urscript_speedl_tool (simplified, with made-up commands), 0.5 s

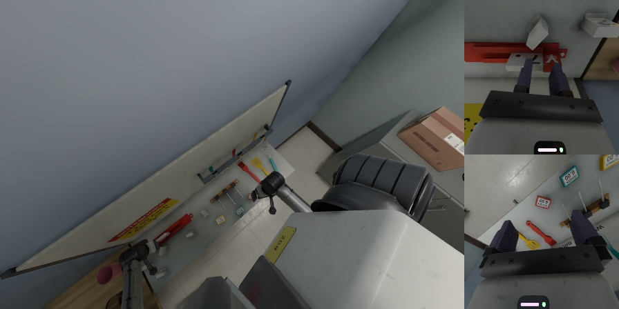R 159 826 93, -10 97 -20, -96 -14 -24, 94. L -419 938 -163, 0 100 0, -88 0 -48, 32. Base. Camera 1035, 0 93 36, 100 0 0

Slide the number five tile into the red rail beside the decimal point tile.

right: speedl(in_tool([0.000, 0.000, 0.000, 0.00, 0.00, 0.00]), a=5)
right: rq_move(0)
left: speedl(in_tool([0.026, 0.040, -0.005, 0.00, 0.00, 1.03]), a=5)
left: rq_move(168)
set_base([0.000, 0.000, 0.000])
